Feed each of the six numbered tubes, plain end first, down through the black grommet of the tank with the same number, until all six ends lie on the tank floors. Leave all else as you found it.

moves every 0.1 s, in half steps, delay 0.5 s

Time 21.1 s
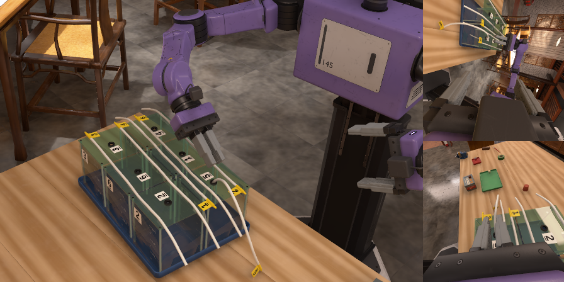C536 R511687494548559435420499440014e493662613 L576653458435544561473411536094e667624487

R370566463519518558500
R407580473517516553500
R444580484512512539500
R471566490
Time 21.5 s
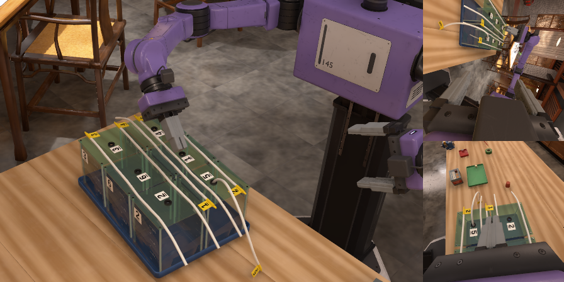C536 R490679491537568437419491442002e495653604 L576653458435544561473411536094e667624487

R486544495
hold
hold
R500504500500500500500
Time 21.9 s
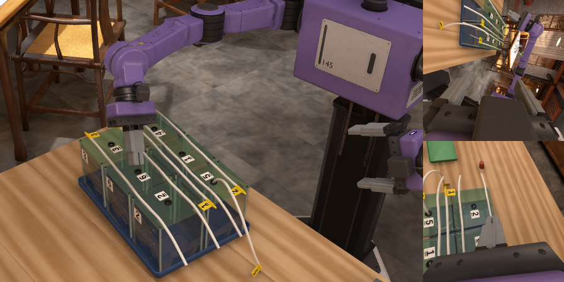C536 R468687484511580442419473447002e505649588 L576653458435544561473411536094e667624487

hold
hold
hold
R502510501
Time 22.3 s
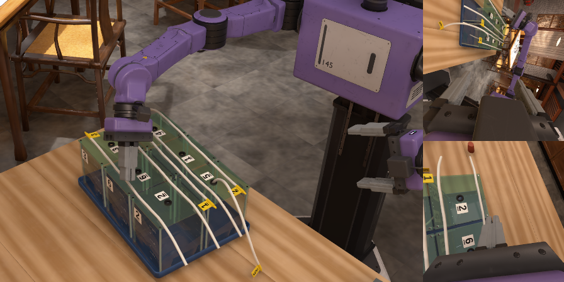C536 R465695483501583444421466449002e506652586 L576653458435544561473411536094e667624487

R502520501
R502528501
R500530500
R500526500
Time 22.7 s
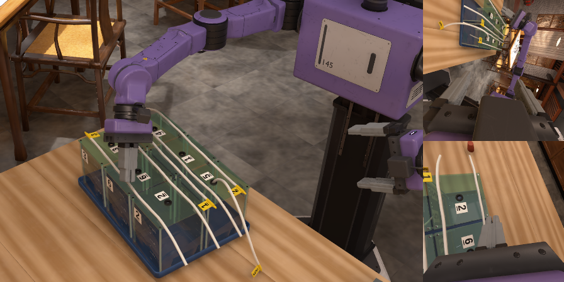C536 R465695483501583444421466449002e506652586 L576653458435544561473411536094e667624487

R502520501
R505512503503500499500
R510506507505500496500
R523504513511502491500
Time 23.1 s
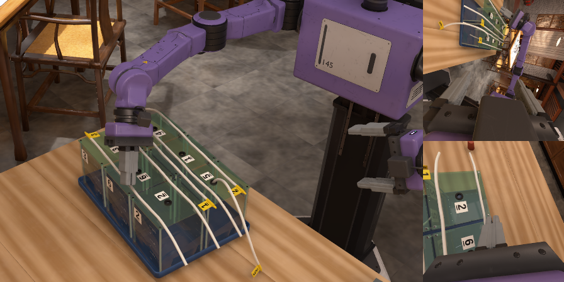C536 R465698483501583444421466449002e506653587 L576653458435544561473411536094e667624487

R534502521519502486500
R546504529525502481500
R553504533529502479500
R551504532526502479500
